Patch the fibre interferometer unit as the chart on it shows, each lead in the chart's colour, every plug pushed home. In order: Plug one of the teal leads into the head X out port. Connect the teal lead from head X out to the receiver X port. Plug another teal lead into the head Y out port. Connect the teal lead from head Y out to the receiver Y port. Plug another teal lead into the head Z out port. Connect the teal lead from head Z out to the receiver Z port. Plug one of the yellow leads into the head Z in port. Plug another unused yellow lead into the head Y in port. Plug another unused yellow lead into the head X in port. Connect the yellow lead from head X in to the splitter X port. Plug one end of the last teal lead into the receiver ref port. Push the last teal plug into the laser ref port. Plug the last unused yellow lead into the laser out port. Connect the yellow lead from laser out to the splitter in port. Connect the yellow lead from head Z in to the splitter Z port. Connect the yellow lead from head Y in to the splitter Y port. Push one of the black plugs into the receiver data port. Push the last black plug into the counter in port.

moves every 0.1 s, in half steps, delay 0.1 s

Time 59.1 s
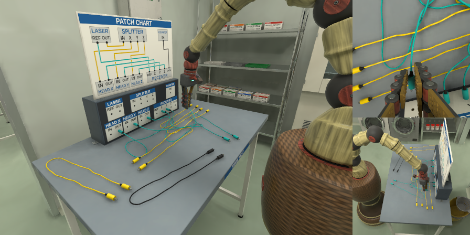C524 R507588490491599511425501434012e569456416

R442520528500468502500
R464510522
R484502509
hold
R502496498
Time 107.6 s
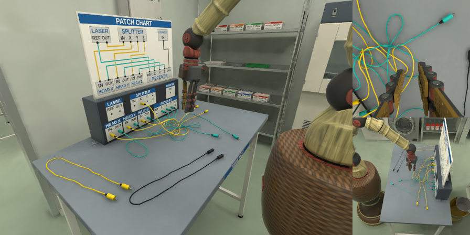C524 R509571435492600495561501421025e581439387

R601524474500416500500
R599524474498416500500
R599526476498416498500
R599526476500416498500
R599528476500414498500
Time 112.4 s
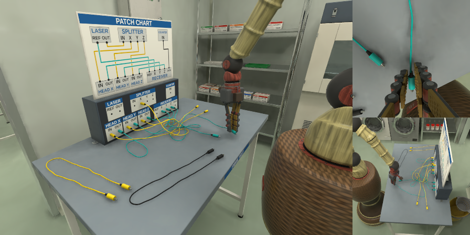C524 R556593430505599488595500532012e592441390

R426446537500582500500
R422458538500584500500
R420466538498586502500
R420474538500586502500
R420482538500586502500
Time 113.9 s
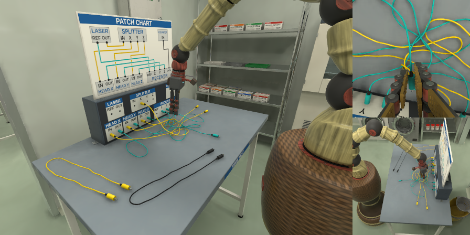C524 R487587465489599506455500411012e559458408

R447524531503528504500
R466514523502510502500
R486504511
R496498503
hold
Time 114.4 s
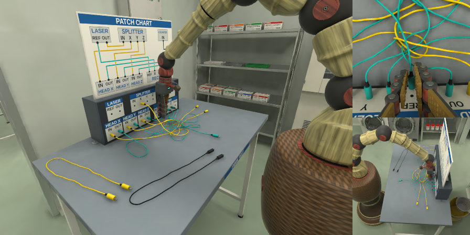C524 R476592471489599508439500421012e553464411

hold
R498496502
R495494505502500502500
R491494508
R489492508
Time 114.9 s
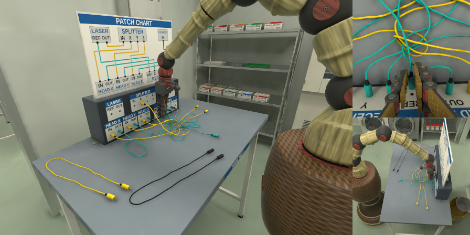C524 R476592472489599509439500421012e552465411

R487492509500500502500
R486490511503500504500
R486490511
R486490511
R486490511
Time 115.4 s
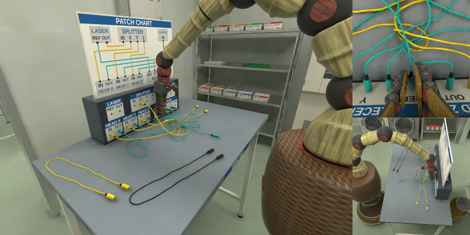C524 R474592473489599509439501421012e551467413

R489492508
R496494503
R500496500
R502496500500500502500
hold
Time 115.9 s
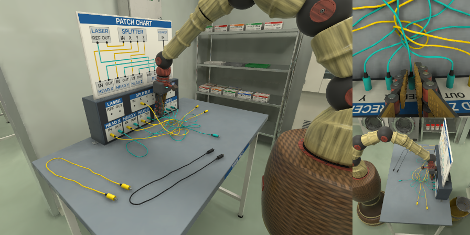C524 R473592474488599510439501421012e551466413

hold
R502496498
hold
R502496498500500500500
hold
R502496498500500500513
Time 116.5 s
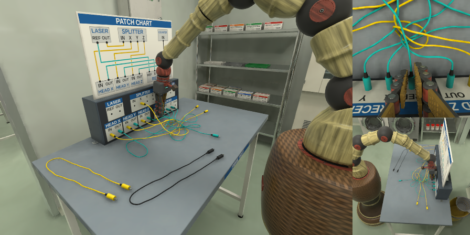C524 R473592474488599509439500421012e551466413

hold
hold
hold
hold
R504496499
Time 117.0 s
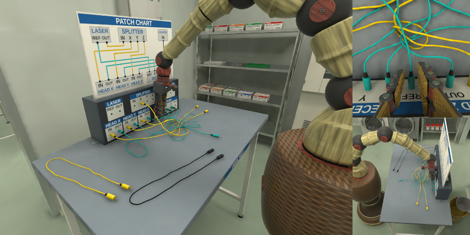C524 R473592474488599509439500421025e551466413

hold
R505480495
R510462490
R528454478500508500500
R550460464498520500500
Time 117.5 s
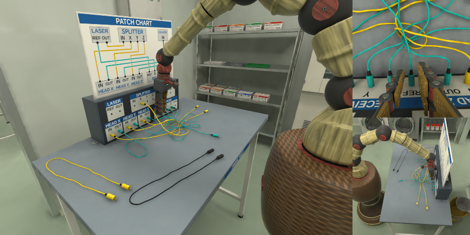C524 R474587473488599510439500421025e553464411

R571466447498546498500
R585468436497570496500
R590474431497584496500
R589478433495590497500
R588484438495590497500
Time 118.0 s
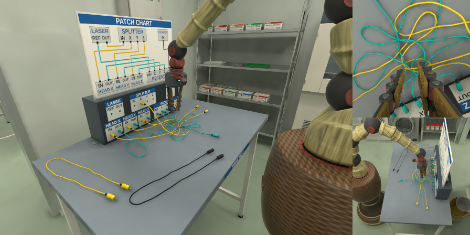C524 R497579456495599512404499472025e568448397

R582488441495590497500
R579494444493592497500
R575496446494592499500
R572498451494592499500
R570502453496592501500
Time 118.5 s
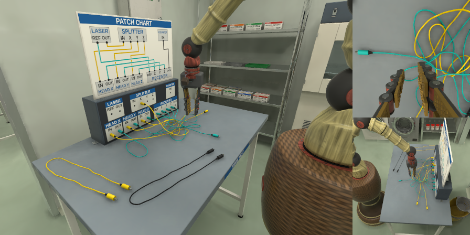C524 R515578443503600509411499545025e576442390

R567506456496590501500
R563510459496590501500
R558512462496590503500
R554516465498590502500
R553518467498586502500
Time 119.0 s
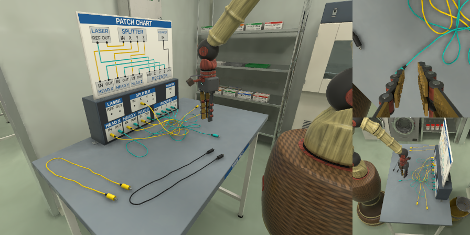C524 R531581432505600502473499596025e586439385

R551522467498578502500
R545520471500556502500
R540520474500532500500
R525512483500512500500
R511502494
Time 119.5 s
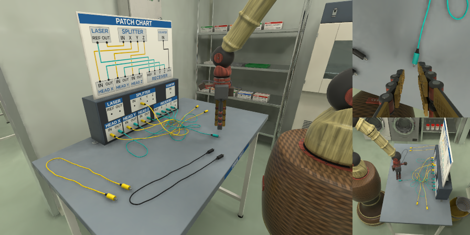C524 R542587424503600499525500597025e591438382

R504498499500500500500
hold
R500498502
R484516513500512498500
R467538527499526496500
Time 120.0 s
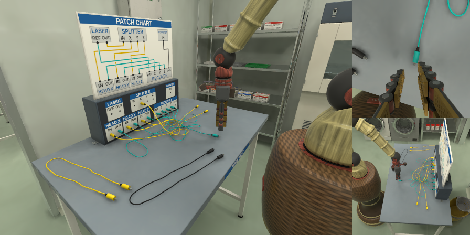C524 R543588424503600499526500597025e592438382

R463552528499528496500
R472550522500520498500
R488536511500512502500
R498522502
R504510497
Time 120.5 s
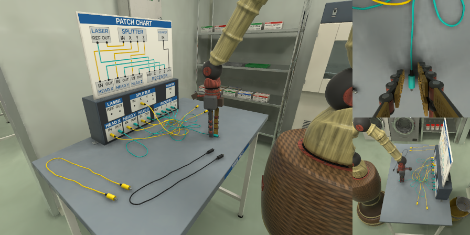C524 R535600430505600497544500590025e579446392

hold
hold
R502502500500500498475
hold
hold
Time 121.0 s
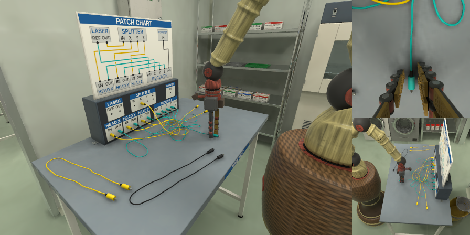C524 R535600430505600498544499590025e579446392

hold
hold
R502502498498498500500
hold
hold
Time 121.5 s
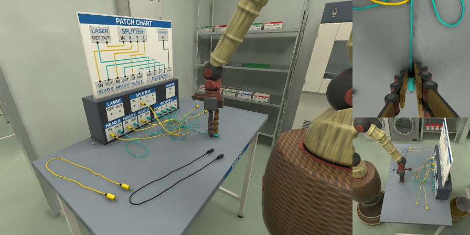C524 R535601430505600498543500590012e578446393

hold
hold
R501490494
R496468491
R485442489500488502500
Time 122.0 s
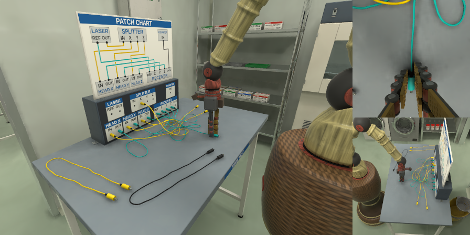C524 R535600429505600498543500590011e579446392

R471426479500462502500
R458422472500436500500
R443426469498422498500
R431430469498418500500
R427440470498416500500
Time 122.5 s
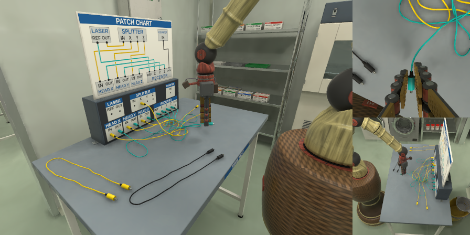C524 R524581423505600501497499600011e583439383

R423446471498416500500
R419454473498416500500
R414460476498416502500
R410468479496416503500
R409472483498416500500
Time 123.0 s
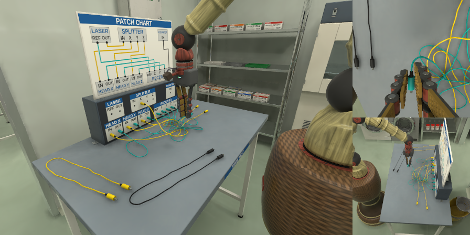C524 R502569416504600504428500569011e578438379

R405478486498416500500
R402482489498416502500
R398488492498416502500
R395492494498416502500
R391498497498416502500
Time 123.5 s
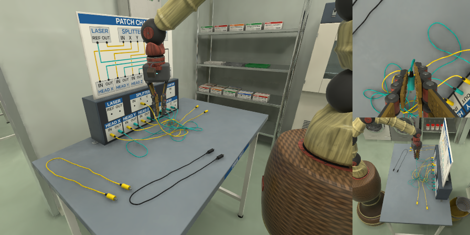C524 R472565413501600504400501491011e559446380

R389502504498416502500
R385508509499416504500
R388512512499422504500
R403516515501434504500
R424514517501452504500
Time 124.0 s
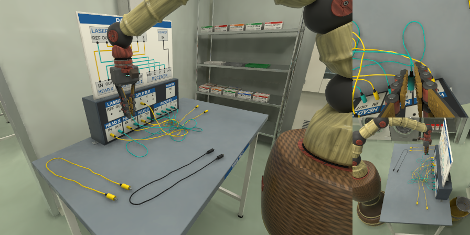C524 R445567414498600503427501432012e543458384

R446508517501476504500
R468502514
R489498508500500502500
hold
hold
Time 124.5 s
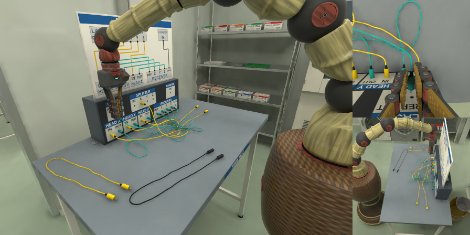C524 R434570417497600503439500421012e533468387

hold
hold
hold
R503496504
hold
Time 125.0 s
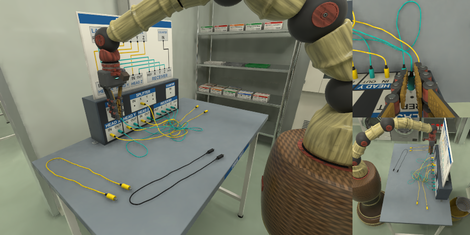C524 R434570418497600503439500421012e533468387

hold
hold
R498496502
R495496503500500502500
R491494508
R492494510502498502500
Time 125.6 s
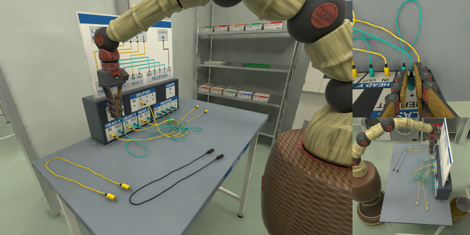C524 R433570418496600503439500421012e532469387

R490492512
R488492511503500504500
R488492513
R488492513
R488492513
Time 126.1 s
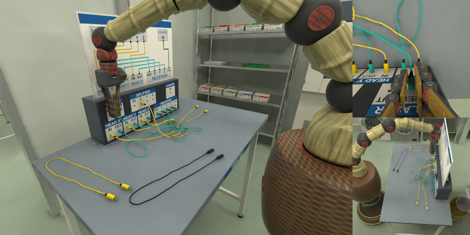C524 R431569419497600504439501421011e530471388

hold
R499494504
R502496500501500504500
R502496500500500502500
hold
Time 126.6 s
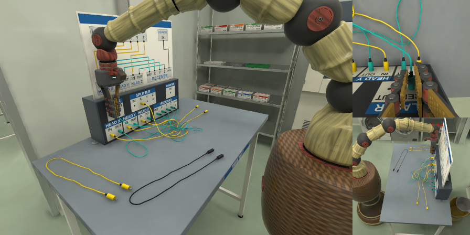C524 R431569420496600504439500421011e530471388

hold
R504496499
hold
hold
hold
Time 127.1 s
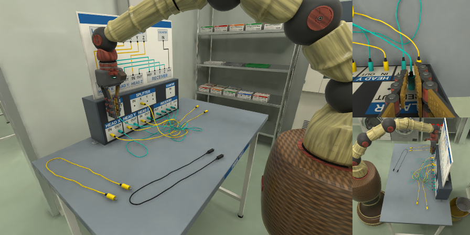C524 R431569420496600504439500421011e531470388

R504496499500500500513
hold
hold
hold
hold
hold
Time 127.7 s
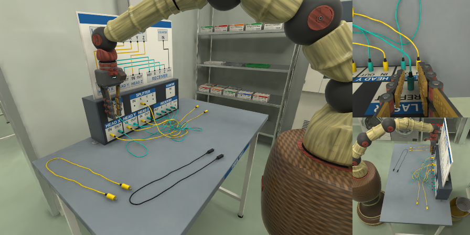C524 R431569420496600504439501421025e531470387

R505494503
R508480498498500500500
R513462493
R524458479498490500500
R535472460500478500500
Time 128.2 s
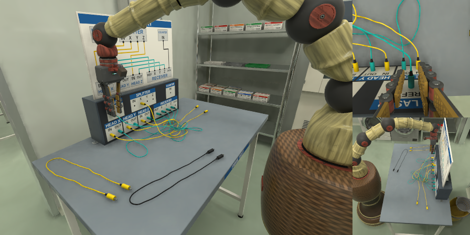C524 R433564418495600503441500419025e534466386

R540488443500456500500
R542498433500434500500
R540506427500420500500
R540510425500414498500
R536512426498412498500
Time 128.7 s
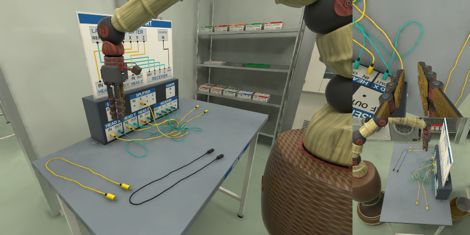C524 R443565400494600501497501400025e543456378

R531514429498414498500
R529516431500414500500
R525516432500414500500
R523516432500414498500
R519518433498414498500
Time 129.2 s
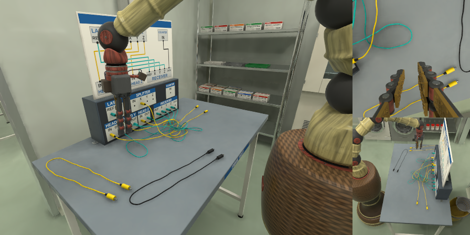C524 R449569383496600497563501423025e546454372

R516520436498412500500
R514520438500412500500
R512518438500414500500
R509520441500414500500
R505522442498414500500
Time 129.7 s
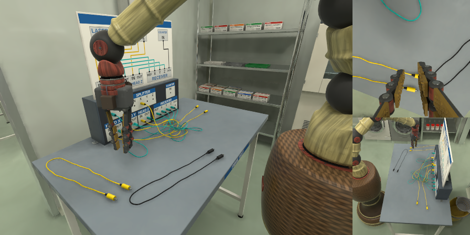C524 R452575365500600496600500492025e545455365

R503522442498414500500
R499522445498414502500
R499522445500414502500
R498522447500418502500
R496520448498426500500
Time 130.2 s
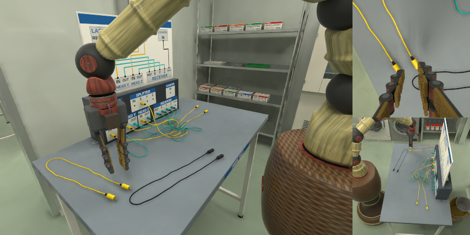C524 R451582350502600498576500565025e541459358

R499520453498448500500
R502516459498472502500
R505508473500488502500
hold
hold
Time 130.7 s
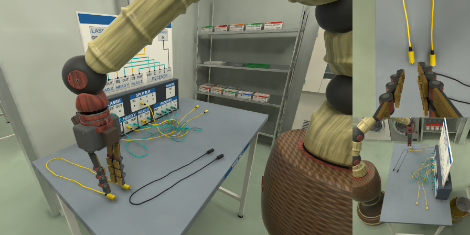C524 R450587340503600499550500587025e538462352

hold
R482522514498494498500
R464546522497490496500
R464560523497490496500
R474550515498492498500
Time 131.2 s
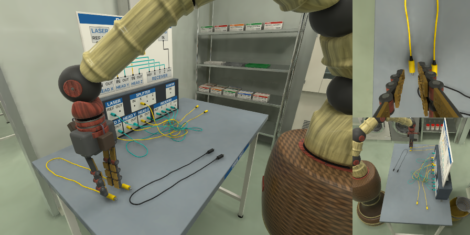C524 R445594343505600498546500589025e533468353

R491534508
R501518504
R504508501
hold
hold
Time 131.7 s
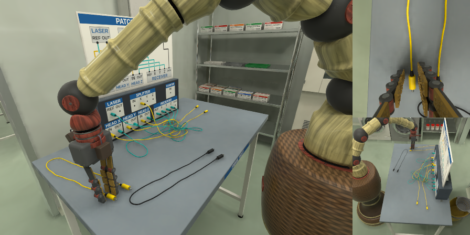C524 R443600344505600497543500590024e528474354

R504504501500500500476
hold
hold
hold
hold
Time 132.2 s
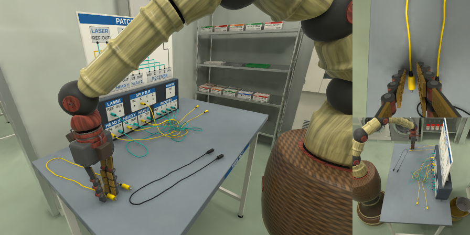C524 R443600345505600498543500590018e528474354

hold
hold
hold
R506488501498502500500
R511462504498504498500
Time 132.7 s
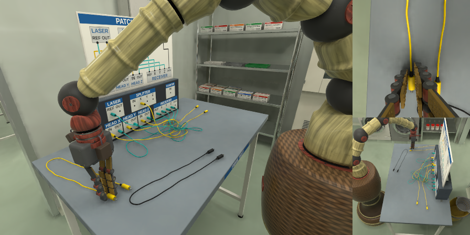C524 R443601344505600498543500590011e528474354

R519436513500522498500
R527420523500548500500
R535422534500570500500
R535426542500582498500
R534436546502588498500
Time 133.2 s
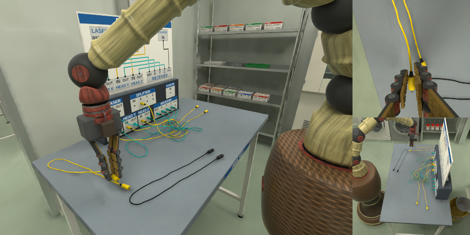C524 R449584350503600495574501567011e536463357

R531444551502588498500
R529450551502588498500
R525454556502588498500
R524460558502588498500
R520464561502588498500
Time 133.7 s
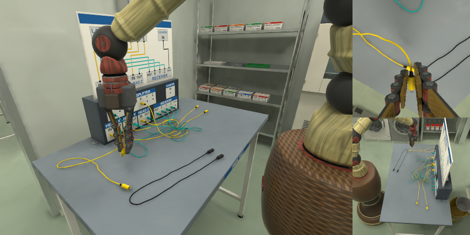C524 R456571365499600494599500484011e550451365

R514468562502588498500
R513474565502586498500
R510480569502586500500
R504484573502588500500
R499488576502588498500
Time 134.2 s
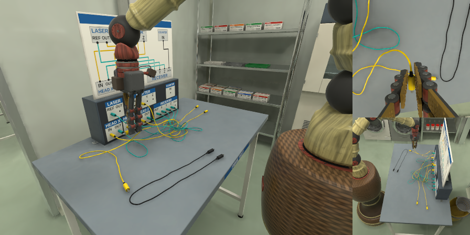C524 R459565381496600496563499422011e554448370

R495494578502588498500
R490500582502588498500
R484502585502588500500
R475506591502588500500
R464512597502588500500
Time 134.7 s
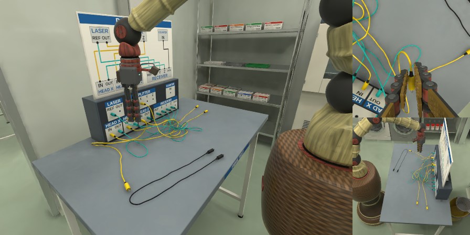C524 R456565402497600499487499401011e551450378

R456516594502576500500
R450518585502556500500
R454514568500534502500
R463508548500516502500
R476500525
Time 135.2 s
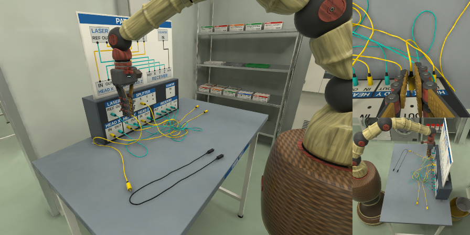C524 R443570425498600501438499421011e537465390

R491496508
hold
hold
R502498502
R500498502500498502500
